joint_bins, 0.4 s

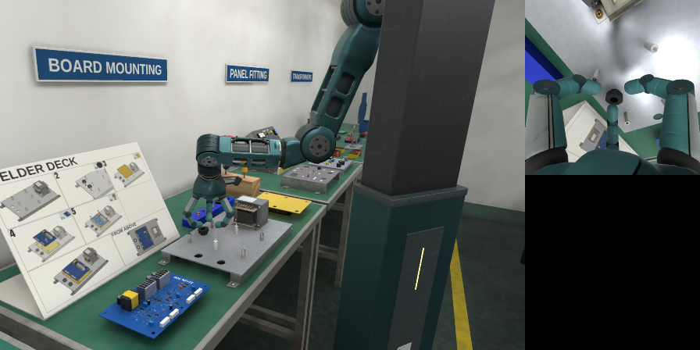R joints -70 11 81 -40 -92 -90, 270 315 849, 0 0 -100, -93 36 0, 39, tips 0 -27 136, 24 14 136, -25 14 136. Torso joints 802. Base. Camera -623 647 1270, 84 -47 -27, -47 -88 6

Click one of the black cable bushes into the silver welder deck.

121 138 115 128 125 134 69 128 128 128 128 128 128 128 128 128 128 128 128 128
